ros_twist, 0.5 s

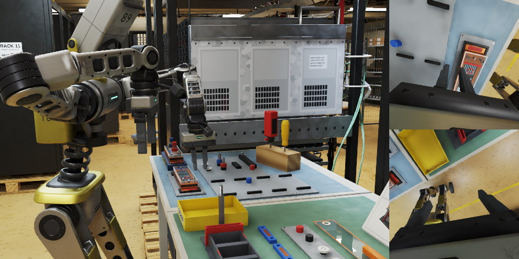R 272 -297 230, 0 0 -100, 0 -100 0, 110. L 383 67 70, 4 0 -100, -97 -25 -4, 24. Base. Camera 450 -1207 424, -6 98 -17, 100 6 -2

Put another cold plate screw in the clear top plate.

right_twist: {linear: {x: 0.000, y: 0.000, z: 0.000}, angular: {x: 0.00, y: 0.00, z: 0.00}}
right_gripper: {position: 0.110}
left_twist: {linear: {x: 0.134, y: 0.232, z: 0.000}, angular: {x: 0.00, y: 0.02, z: 0.00}}
left_gripper: {position: 0.024}
cmd_vel: {linear: {x: 0.000, y: 0.000}, angular: {z: 0.000}}
